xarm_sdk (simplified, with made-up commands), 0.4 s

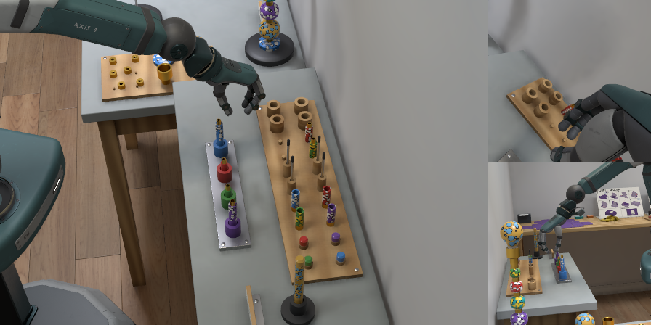R 486 287 121, 0 0 -100, 84 54 0, 21, tips 15 29 124, 24 65 125, 6 65 126. Base. Camera 835 -831 1210, -20 65 -73, 96 27 -2
arm.set_servo_cartesian([485.8, 287.2, 121.5, -179.9, 0.1, 122.5])
arm.set_gripper_position(184)
arm.move_thumb(15.0, 28.9, 124.5)
arm.move_index(23.9, 64.9, 125.2)
arm.move_middle(6.2, 64.6, 125.5)
base.move(0.0, 0.0, 0.0)

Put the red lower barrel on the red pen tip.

arm.set_servo_cartesian([573.1, 328.0, 102.2, -180.0, 0.1, 121.3])
arm.set_gripper_position(182)
arm.move_thumb(15.2, 28.6, 124.5)
arm.move_middle(6.2, 64.7, 125.5)
base.move(0.1, 0.0, 0.0)
